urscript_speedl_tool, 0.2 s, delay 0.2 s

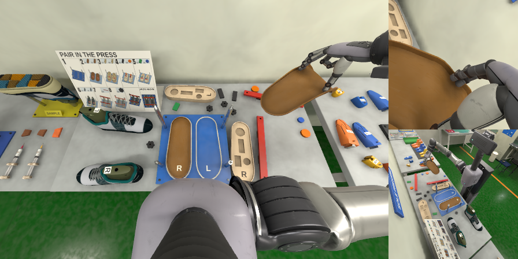R 346 281 293, -1 100 2, -39 -2 92, 78, tips 11 -8 104, 19 83 106, 6 83 106, -9 33 55. Base. Head 0 66. Camera 1443, 0 91 41, 100 0 0

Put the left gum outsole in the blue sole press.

speedl(in_tool([0.107, 0.074, -0.005, 0.00, 0.01, 0.68]), a=5)
rq_move(0)
set_thumb([0.004, -0.003, -0.005])
set_index([0.005, 0.030, -0.003])
set_middle([-0.001, 0.012, -0.010])
set_ring([0.000, 0.000, 0.000])
set_base([0.000, 0.000, 0.00])
set_head([0.00, 0.00])
